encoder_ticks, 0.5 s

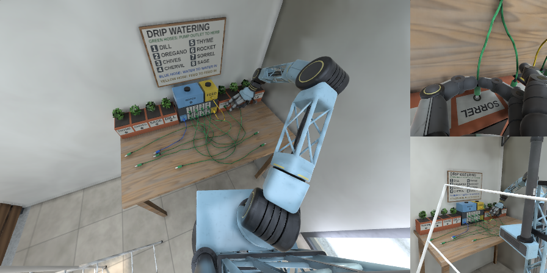R joints 32 58 34 74 -10 58 -115, 849 -91 855, -2 36 -93, -32 88 34, 0, tips 0 -15 158, 30 94 177, 0 8 160, -30 93 176. Torso joints 463. Base. Head -2 54. Camera 14 201 1605, 59 -2 -81, -3 -100 0
2417,2713,2435,2894,1936,2712,741,0,0,-15,158,30,94,177,0,8,160,-30,93,176,463,0,0,2048,2030,2659

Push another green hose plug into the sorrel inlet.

2427,2722,2458,2888,1932,2703,692,0,0,-8,154,30,94,177,0,-4,154,-30,94,177,463,0,0,2048,2030,2659
